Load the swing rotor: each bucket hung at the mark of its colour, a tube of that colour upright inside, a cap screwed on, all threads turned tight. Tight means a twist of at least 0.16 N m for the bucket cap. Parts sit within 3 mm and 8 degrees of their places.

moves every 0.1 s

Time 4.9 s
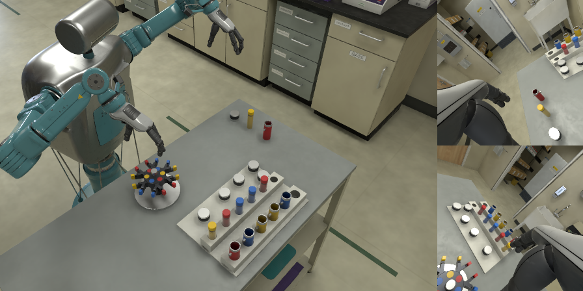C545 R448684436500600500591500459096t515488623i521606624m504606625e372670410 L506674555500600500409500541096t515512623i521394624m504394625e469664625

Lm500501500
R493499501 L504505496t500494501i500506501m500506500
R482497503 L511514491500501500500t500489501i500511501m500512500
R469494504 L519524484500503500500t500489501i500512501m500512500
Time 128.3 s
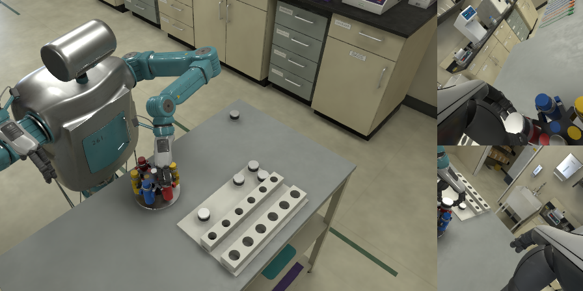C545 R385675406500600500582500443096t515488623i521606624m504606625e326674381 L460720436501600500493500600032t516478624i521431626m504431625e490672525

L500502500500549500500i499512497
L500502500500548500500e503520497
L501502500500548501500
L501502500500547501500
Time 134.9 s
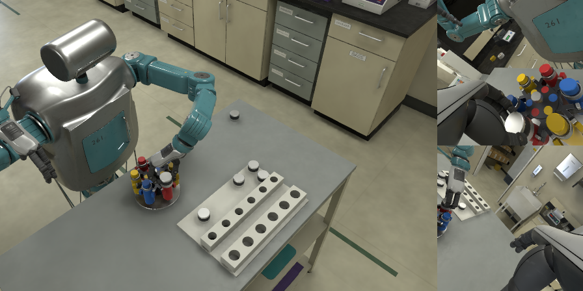C545 R386675406500600500582500443096t515488623i521606624m504606625e326674381 L460720436499600499597501525032t516477624i522430625m504431625e486687510

L499502500500547500500
L499501500500539500500e469487464
L499501499501527500500t500488497i499508498m500503499
L499501499501514499500t500498500i500501500m500501500
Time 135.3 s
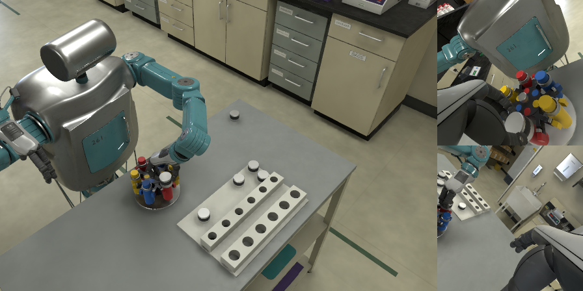C545 R385675405500600500582500443096t515488623i521606624m504606625e326674381 L460720436498600500597501476033t517478624i522429626m504431625e474684495

Lt500501500i500499500m500499500e495495496
Lt499501500i500499500m500498500
Lt499501500i500498500m500497500
Lt500502500i500498500m500497500
Lt500502500i500497500
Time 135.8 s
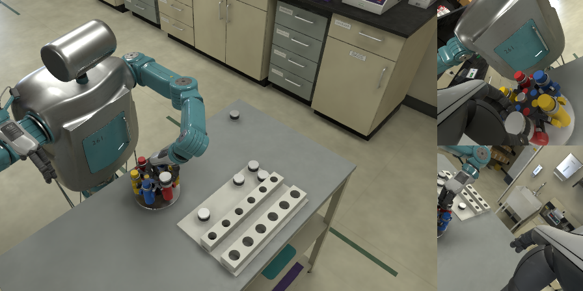C545 R385675405500600500582500443096t515488623i521606624m504606625e326674381 L460720436499600500597501475039t516480624i522426626m504427625e473682494

Li500498500
Lt499501500m500499500
hold
Lt499500500i499500500m500499500
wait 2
L501497500499489500500
L501494500499477500500i500501500e521495522
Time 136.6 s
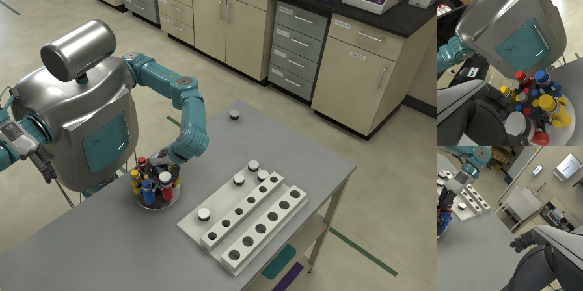C545 R385675405500600500582500443096t515488623i521606624m504606625e326674381 L460720436500600500598500480041t515481624i521425626m504425625e475682496

L501494500500464500500e528493535
L500495500500453500500e532494546
L500497501500446501500e531492552
L501498501499444501500
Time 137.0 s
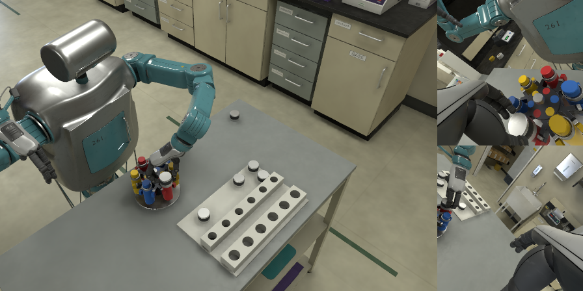C545 R386675405500600500582500443096t515488623i521606624m504606625e326674381 L460718436501600500590499543041t515481624i521426626m504425625e487679513

L500500501499446501500e513474543
L499499500499449501500
L499499500499452501500
L500500500499455500500
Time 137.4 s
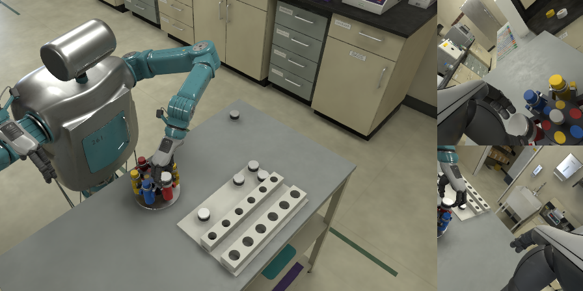C545 R385675406500600500582500443096t515488623i521606624m504606625e326674381 L460718436501600500536500593041t515481624i521426626m504425625e489665527

L500500500499457500500e477452503
L499499500499458500500
L499499500499458500500
L500500500500455501500e474477481
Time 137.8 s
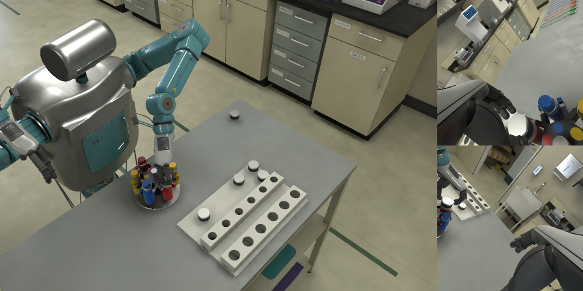C545 R385675405500600500582500443096t515488623i521606624m504606625e326674381 L460718437502600500476501597041t515481624i521426626m504425625e478647526

L500500500500449501500e476488472
L500500499499444500500
L499499499499442499500e468496460
L499500499500442500500e481517457
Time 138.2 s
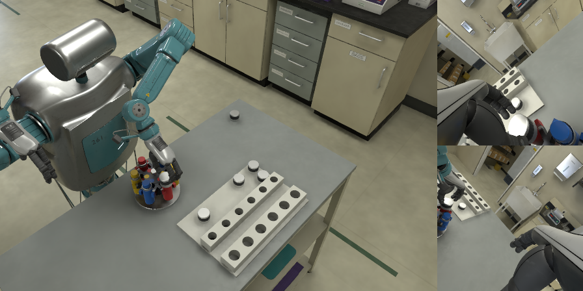C545 R385675405500600500582500443096t515488623i521606624m504606625e326674381 L460718436501600500414501551041t515481624i521426626m504425625e466643512

L499501499500443500500e495538456
L499502500501444500500e499550457
L498503501501448501500e494545463
L498505502501455501500t500495500i500506500m500504500
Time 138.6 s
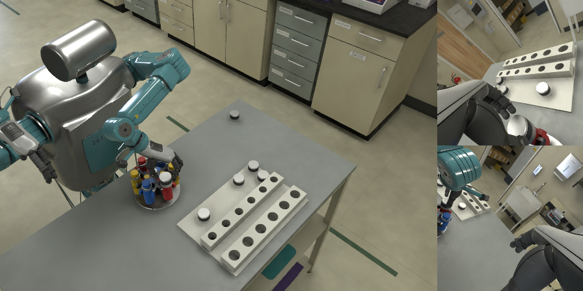C545 R386675405500600500582500443096t515488623i521606624m504606625e326674381 L460718436501600500404501473041t515481624i521426626m504425625e464660495

L499507501501468500500
L500507500501481500500t500495500i500505500m500504500
L500505500t500497499i500504499m499500500
L499503501500502501500t501486497i500510497m500503499
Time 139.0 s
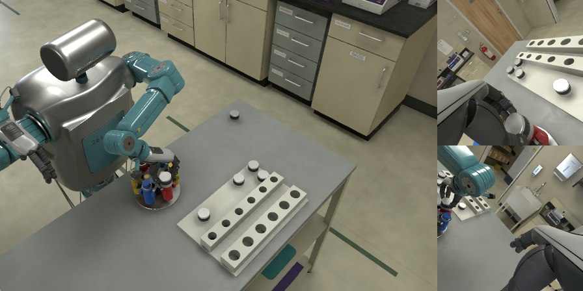C545 R386675405500600500582500443096t515488623i521606624m504606625e326674381 L460720436501600501417501444035t515479625i521429626m504429625e460665489

L499502501500514500500t502476493i499516495m500507498
L500501500500528500500t502472491i499519494m501508497
L500501500500541501500t502472491m500508497e525498520
L500501501500549501500t502473492i499519495
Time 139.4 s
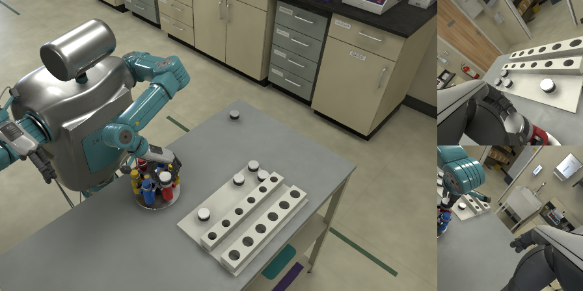C545 R385675405500600500582500443096t515488623i521606624m504606625e325674381 L460720436501600501403501477031t516477624i521430625m504430624e466664495

L501501501500553500500t502474492m500508498
L501501501500555500500t501475493i499518495m501507498
L500501501500555500500t501477494i499516496m501506499e532503540
L501501501500555500500t501479494i499515496
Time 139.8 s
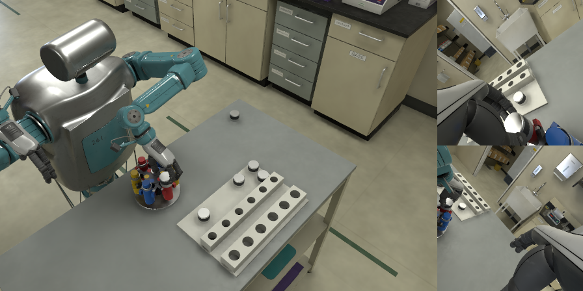C545 R385675405500600500583500443096t515488623i521606624m504606625e325674381 L460720436501600500415501553032t516477624i521431625m504430625e480664510

L501501500501556500500t500481495i500514496m500505498
L501501500501555501500t500482496i500513497e524519536
L501501500500552501500m500505499
L501501500499549501500
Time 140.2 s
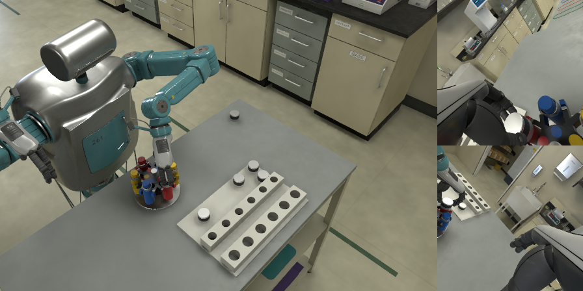C545 R385675406500600500583500443096t515488623i521606624m504606625e326674381 L460720436501600500479500598032t515477624i522431625m504430625e490671525

L502501500499548501500
L502501499500547500500e505523500
L501501499500547500500t500483496i499512497m501504498e501521491
L501501499500549501500t500484496i499511497
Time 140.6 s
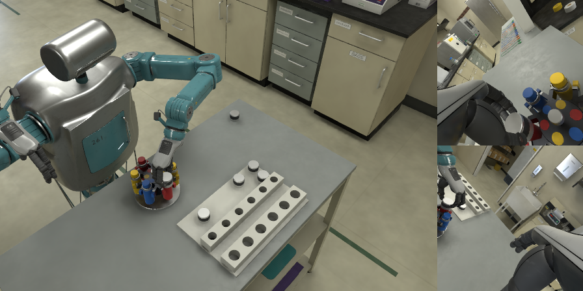C545 R385675406500600500582500443096t515488623i521606624m504606625e326674381 L460720437501600499546500589032t515477624i522431626m504430625e492680525

L501502499500552501500t500485496
L500501498500554501500t501484496e483514459
L499501499500554500500t501481496i499513497m500505499
L499501499500552500500t501478494i499514496m500506498
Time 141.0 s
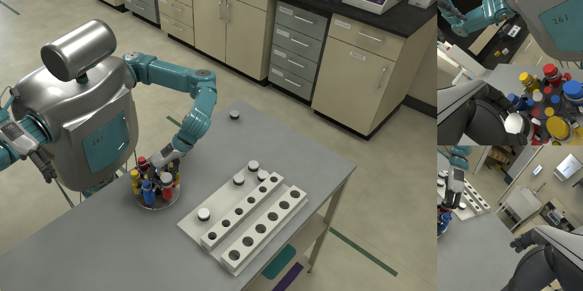C545 R386675406500600500582500443096t515488623i521606624m504606625e326674381 L460720436500600499595500532032t516478624i521431625m504430625e486687510

L499501499501546500500t501477493i499515496e466493455
L499502499501537500500t501478494e469486465
L499501499500526500500t500488497i500508498m500503499
L499501499500513500500t500499500i500501500m500501500
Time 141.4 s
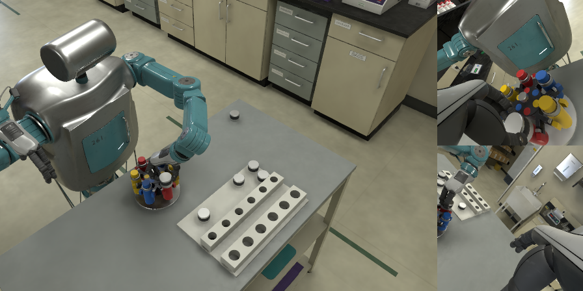C545 R385675406500600500582500443096t515488623i521606624m504606625e326674381 L460721436499600499598501478032t516478624i521431625m504430624e475683496

Lt500501500i500499500m500499500
Lt499501500i500498500m500498500
Lt499501500i500498500m500497500
Lt499502500i500497500m500497500
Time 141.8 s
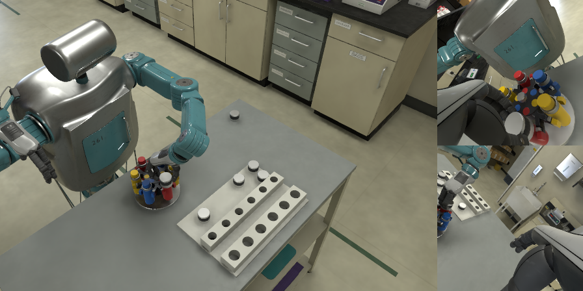C545 R386675405500600500582500443096t515488623i521606624m504606625e326674381 L460721436499600499597501475037t517481624i522428625m504428624e474683494

hold
hold
Li500499500
Lt499500500m500499501
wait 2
L501497500500490500500t500499500e509493511
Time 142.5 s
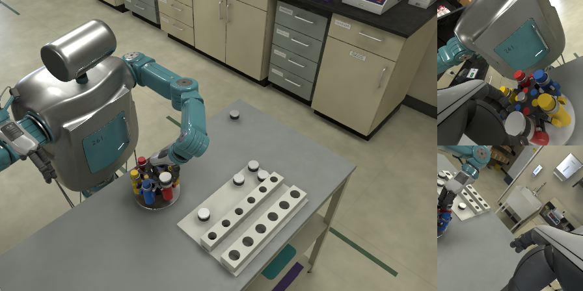C545 R385675405500600500582500443096t515488623i521606624m504606625e326674381 L460721436499600499597501475041t515482624i522426625m504425625e473683494

L501494500500477500500
L501493501500463500500
L500495500500453500500e532494545
L501497500500447500500e529488551
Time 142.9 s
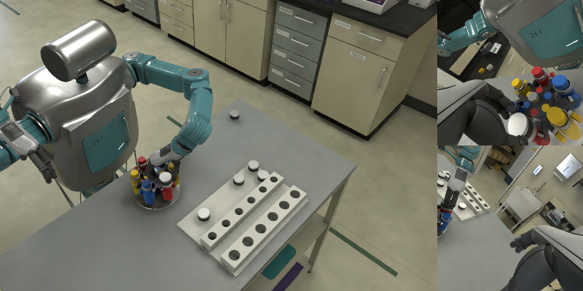C545 R386675405500600500583500443096t515488623i521606624m504606625e326674381 L460719436500600500597500523041t515481624i522426625m504425625e484680508

L500499501499444500500
L500500501499446501500e514475544
L500499500499449501500
L499499500499452501500
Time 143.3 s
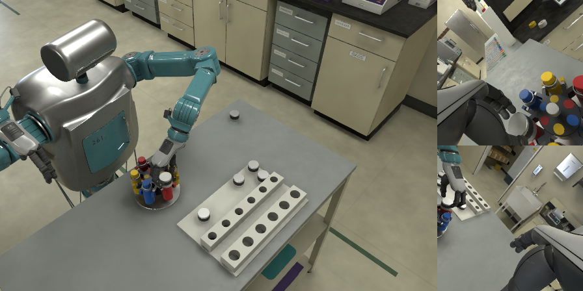C545 R386675405500600500582500443096t515488623i521606624m504606625e326674381 L460719436501600500552499585041t515481624i522426625m504425625e490670525

L499499500498455501500
L499499501499457500500e476451503
L499500500500458500500
L499500500499457501500
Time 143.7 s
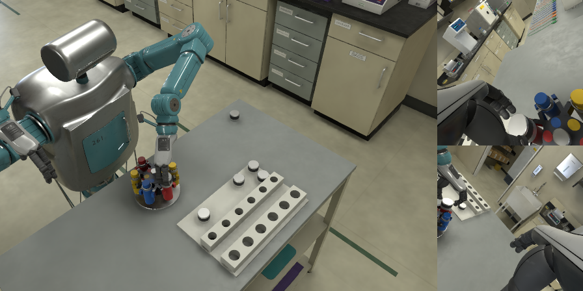C545 R386675406500600500582500443096t515488623i521606624m504606625e326674381 L460718436501600500491500600041t515481624i522426625m504425625e481650527

L500500500499455501500e474477481
L501499500500449500500e476488472
L500500499500445500500
L499500499499443500500
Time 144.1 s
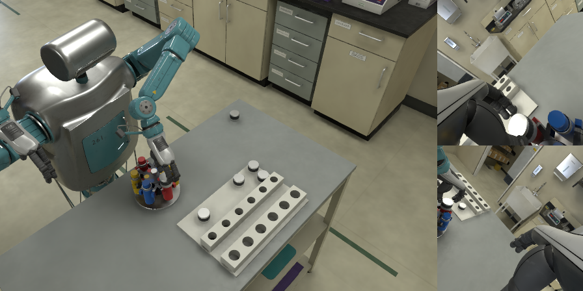C545 R386675406500600500582500443096t515488623i521606624m504606625e326674381 L460718436501600500427501568041t515481624i522426625m504425625e470643516

L499500499500442500500e480516457
L499500499500442500500e496539455
L499502500501444500500e500551456
L499503501501448501500e495545464
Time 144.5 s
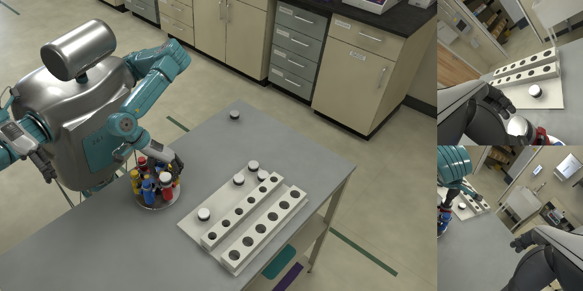C545 R386675405500600500582500443096t515488623i521606624m504606625e326674381 L460718436501600500400501492041t515481624i522426625m504425625e465655498

L498505502501455501500t500495500i500505500m500505500
L499507501501468500500
L499508500501481500500t500495500i500505500m500505500
L499505500500492500500i499502499m500501499
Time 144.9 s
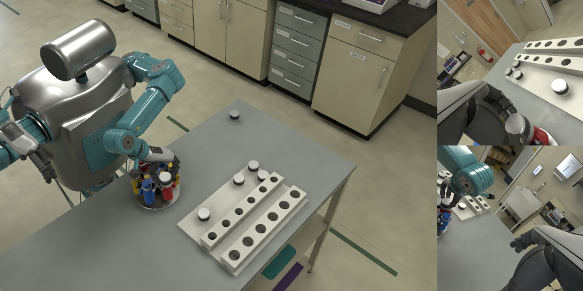C545 R385675405500600500582500443096t515488623i521606624m504606625e326674381 L460720436501600501416501445034t515478625i522429626m504429626e460665490

L499502500500502500500t501486497i499509498m500504498
L499501500500515501500t502476493i499515496m500507497
L500501500500528501500t503474492i499517495m500509497
L501501501500540500500i499518495m501510497e525498520
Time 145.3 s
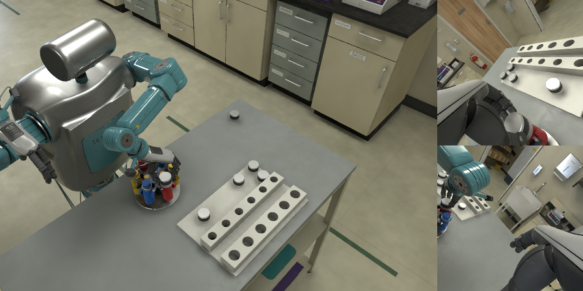C545 R385675405500600500582500443096t515488623i521606624m504606625e325674381 L460721436501600501407501462031t516476624i521429625m503430625e463663492

L500501501500548500500t501476493m501509498
L500501500500553501500i499517496
L500501500501555500500t500477493i499516496m501508498
L501501501500555500500t500479494i499515496m501507498e532503540
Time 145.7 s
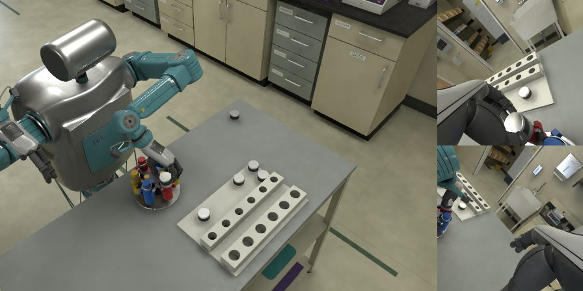C545 R385675406500600500583500444096t515488623i521606624m504606625e326674381 L460721436501600500407501536031t517476624i521430625m504430625e476663505

L501501500500555501500t499481494i499514496
L501501500500555501500t499482495i499513497m501506498
L501501500500555500500i499512497e524519536
L501501500500552500500t500481495
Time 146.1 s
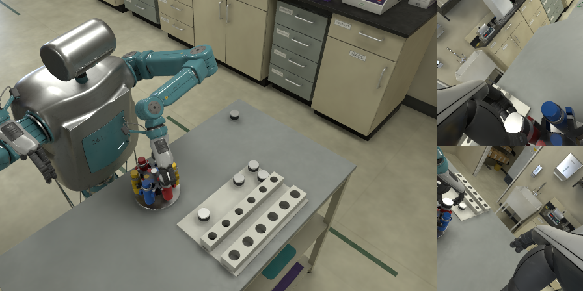C545 R386675406500600500582500443096t515488623i521606624m504606625e326674381 L460721436501600500461501592032t516477624i521430625m504430625e488669522

L501501500500549501500t500480495i499513497
L502501500500547501500
L502501499500546501500e505523500
L501501499500547501500
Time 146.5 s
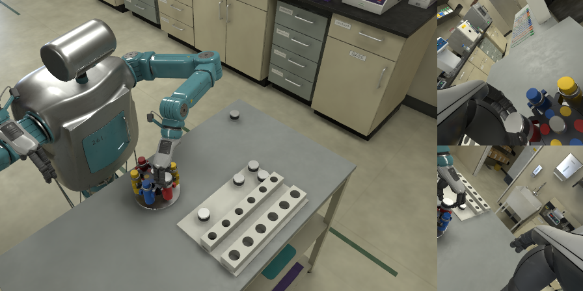C545 R385675406500600500582500443096t515488623i521606624m504606625e326674381 L460721436501600499530500595032t516477624i521430625m504430625e492678527

L501501499500549501500e496522479
L501501499500551500500
L500501499500554500500
L499501499501554501500
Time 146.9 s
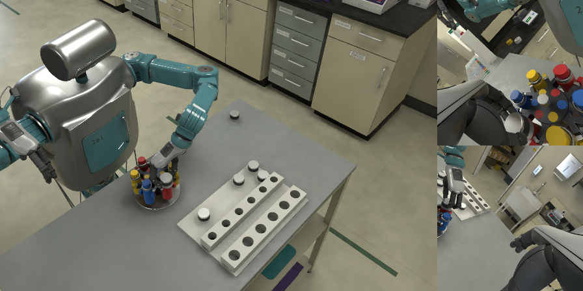C545 R385675406500600500582500443096t515488623i521606624m504606625e326674381 L460721436501600498587500550032t516477624i521430625m504430625e489686515

L499501499501552500500
L499502499501546500500e467491456
L499502499501537500500t499481495e469485465
L499501499501526500500t499489498i500507499m500503500
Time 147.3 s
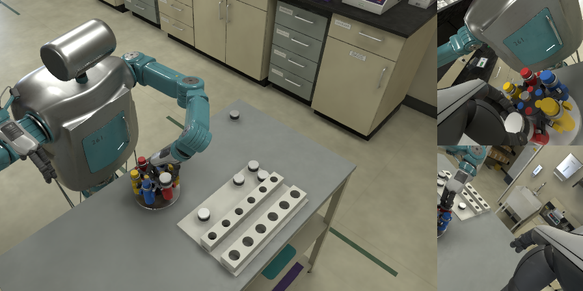C545 R385675406500600500582500443096t515488623i521606624m504606625e326674381 L460721436499600499599501486032t516477624i521430625m504430625e477684498

Lt500499500i500501500m500501500
L499501499500503499500t500501500i500499500m500499500
Lt500501500i500498500m500498500
Lt499501500i500498500m500497500
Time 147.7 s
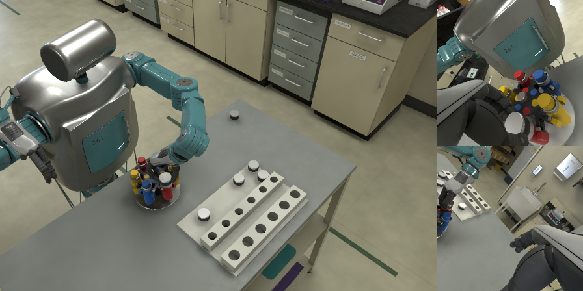C545 R386675406500600500582500443096t515488623i521606624m504606625e326674381 L460721436499600499597500475036t517479624i522428626m504429625e474683495

Lt499502500i500498500m500497500
Li499498500
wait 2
Lm500499500
Lt499500500
hold
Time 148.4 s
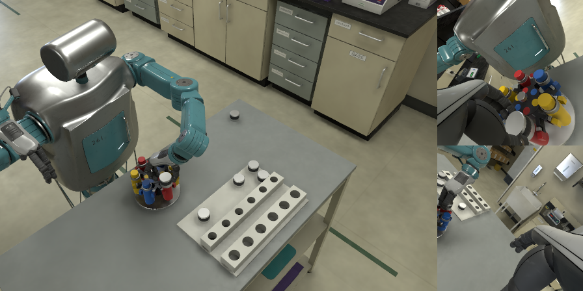C545 R385675405500600500582500443096t515488623i521606624m504606625e326674381 L460721436499600499597501475041t516481624i521425626m504425625e473683494

hold
L500497500500490500500e509493510
L501494500500477500500
L502494501500463500500
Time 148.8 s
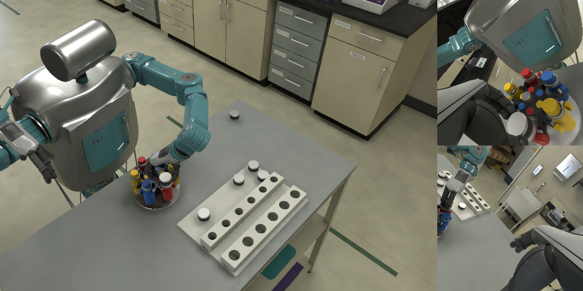C545 R385675405500600500582500443096t515488623i521606624m504606625e326674381 L460719436500600499600500497041t515481624i521425626m504425625e477681499

L501496500500453500500e532493546
L500498500500446501500e530488552
L499498501499444501500
L500499501499446501500e514476544
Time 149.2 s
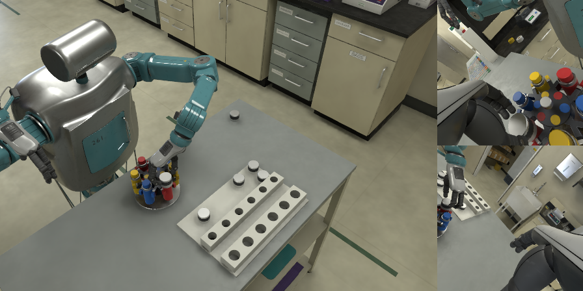C545 R386675405500600500582500443096t515488623i521606624m504606625e326674381 L460719436501600500573499568041t515481624i521425626m504425625e489677518

L500499500499449501500
L499499500499453501500e493457523
L499499500499457500500
L500499501499458500500
